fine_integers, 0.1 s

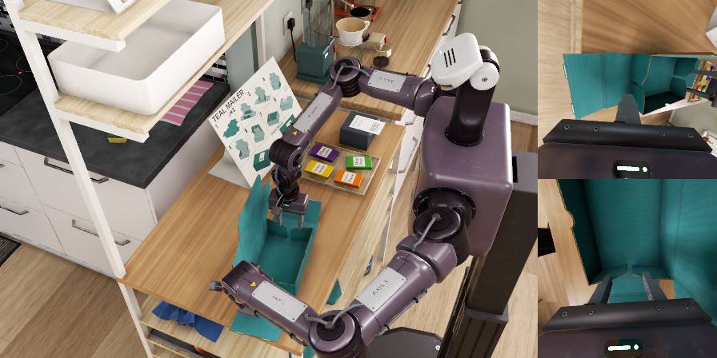R 473 -85 84, -3 0 -100, 100 -3 -3, 55. L 482 202 108, 0 -53 -85, -6 -85 53, 0. Base. Camera 176 1000 1374, 22 -68 -70, -96 -27 -5
47302,-8472,8411,-22446,-21709,288,5498,48200,20159,10778,25853,-731,161,0,0,0,0

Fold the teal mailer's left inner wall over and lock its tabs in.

47309,-8693,7367,-22405,-21676,403,5739,48922,25394,9250,26066,-394,56,22,-2,-3,-3
